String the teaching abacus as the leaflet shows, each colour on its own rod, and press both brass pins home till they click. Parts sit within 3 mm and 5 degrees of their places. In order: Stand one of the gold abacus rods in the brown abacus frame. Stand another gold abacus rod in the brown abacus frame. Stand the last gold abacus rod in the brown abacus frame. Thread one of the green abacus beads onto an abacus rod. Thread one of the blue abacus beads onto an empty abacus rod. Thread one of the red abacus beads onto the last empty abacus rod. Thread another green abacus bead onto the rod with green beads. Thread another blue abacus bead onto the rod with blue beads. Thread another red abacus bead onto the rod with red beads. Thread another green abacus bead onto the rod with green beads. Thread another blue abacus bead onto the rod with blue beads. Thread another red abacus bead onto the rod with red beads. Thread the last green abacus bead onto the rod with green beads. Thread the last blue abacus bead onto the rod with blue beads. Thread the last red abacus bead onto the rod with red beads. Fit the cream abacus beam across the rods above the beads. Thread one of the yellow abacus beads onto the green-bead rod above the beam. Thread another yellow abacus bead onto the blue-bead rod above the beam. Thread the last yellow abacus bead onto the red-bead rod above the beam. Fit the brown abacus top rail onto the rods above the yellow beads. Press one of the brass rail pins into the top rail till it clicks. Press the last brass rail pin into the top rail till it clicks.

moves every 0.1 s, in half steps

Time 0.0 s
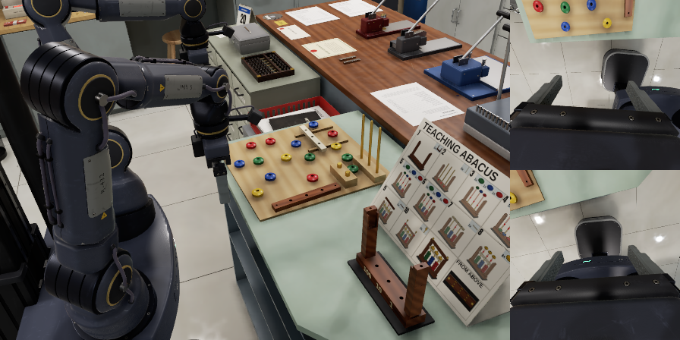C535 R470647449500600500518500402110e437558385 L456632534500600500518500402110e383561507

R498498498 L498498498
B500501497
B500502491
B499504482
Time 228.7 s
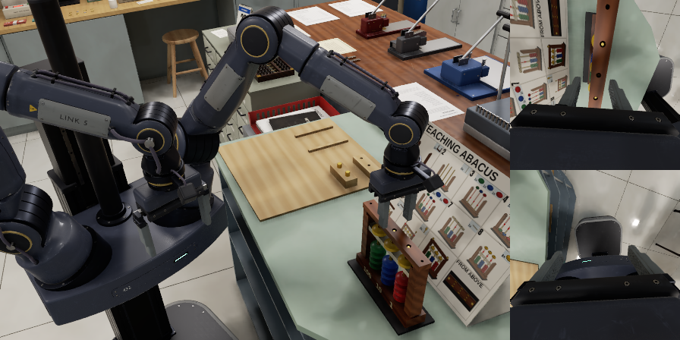C535 R453647410500600500422500437110e381558409 L561667436500600500405500468047e499574469

L515470581500494500500
L514484598500494500500
L512498603500494500500
L507506605500494500500
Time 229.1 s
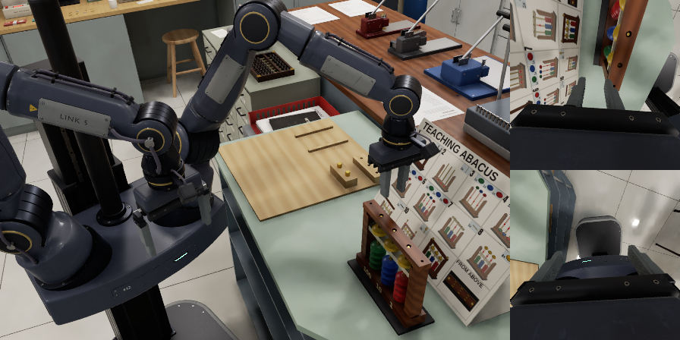C535 R453647410500600500422500437110e381558409 L564665457500600500407500463031e498571479

L505512606500494500500
L501516604500492498500
L499522603500492498500
L495526603500492500500
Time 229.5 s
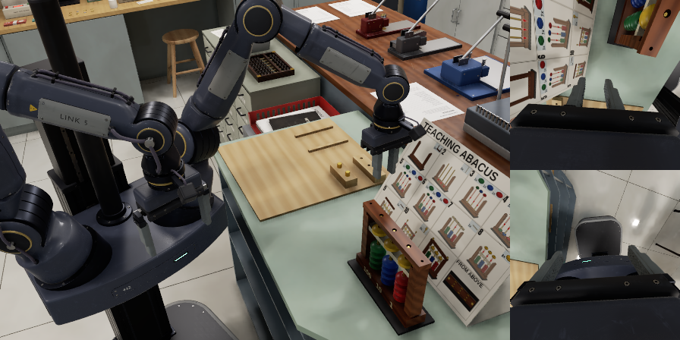C535 R453647410500600500422500437110e381558409 L565669480500600500409500458031e497570487

L493530602502492500500
L490532600502492500500
L488534599500494500500
L486538597500494500500
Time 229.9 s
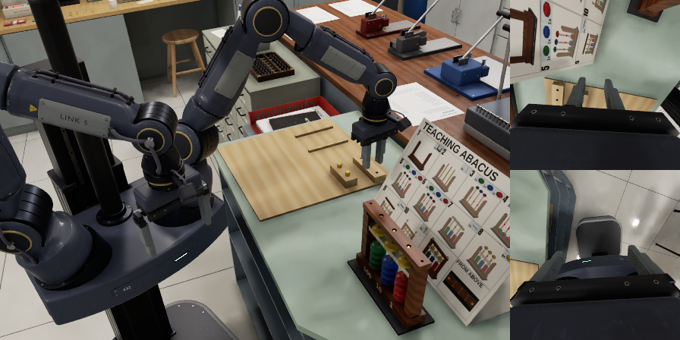C535 R453647410500600500422500437110e381558409 L563677502500600500411500454031e499572493

L483542594500492498500
L479544592500492498500
L477548593500494500500e527524521
L475552589502494500500
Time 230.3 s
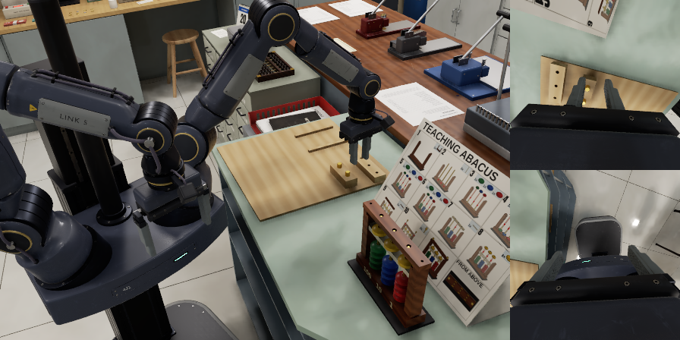C535 R453647410500600500422500437110e381558409 L558688522500600500414500449031e504576498

L477554579502494498500
L474554573500494500500
L482544548500496500500
L488534524
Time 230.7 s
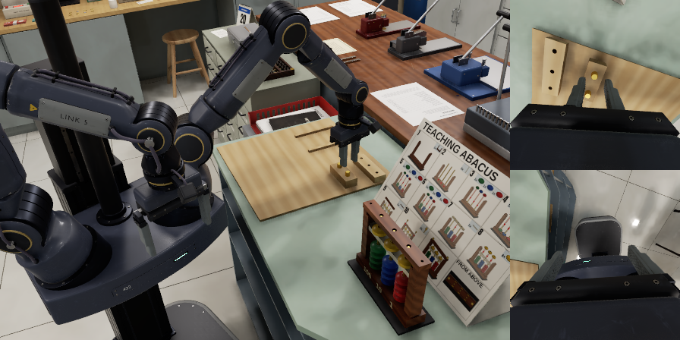C535 R453647410500600500422500437110e381558409 L554699535500600500416500446031e510583504

L495518507
hold
hold
L498496502
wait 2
